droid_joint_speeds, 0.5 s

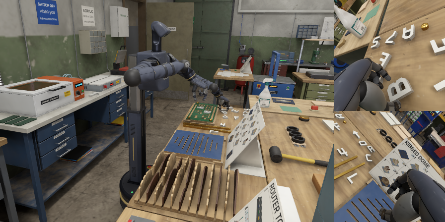R joints 82 86 -71 134 77 -67 35, 426 -290 272, 0 0 -100, 96 29 0, 19, tips 15 23 125, 15 71 125, 6 44 74, -10 40 66, -21 39 59. L joints 42 50 -62 102 22 -79 84, 554 303 29, 1 1 -100, -85 -53 -2, 30, tips 15 -16 124, 15 -78 126, 7 -43 74, -10 -40 66, -21 -39 59. Torso joints 781. Base. Camera 620 -1650 653, -27 91 -32, 96 29 2

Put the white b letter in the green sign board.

[0.00, 0.00, 0.00, 0.00, 0.00, 0.00, 0.00, 0.80, 0.000, 0.000, 0.000, 0.000, 0.000, 0.000, 0.000, 0.000, 0.000, 0.000, 0.000, 0.000, 0.000, 0.000, 0.000, -0.03, -0.02, -0.01, -0.04, -0.03, 0.04, 0.01, 0.82, 0.000, -0.008, 0.000, 0.000, 0.016, -0.001, 0.000, 0.000, 0.000, 0.000, 0.000, 0.000, 0.000, 0.000, 0.000, 0.000, 0.000, 0.000, 0.000]
